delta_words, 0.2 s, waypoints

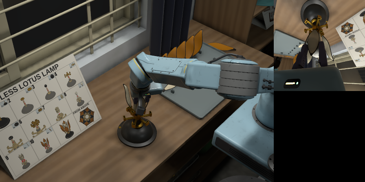R 17 910 946, -9 96 25, -97 -2 -25, 32. Base. Camera 1139, 1 67 74, 100 -2 0

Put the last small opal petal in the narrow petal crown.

R right 1 up 14 near 3 B500500500
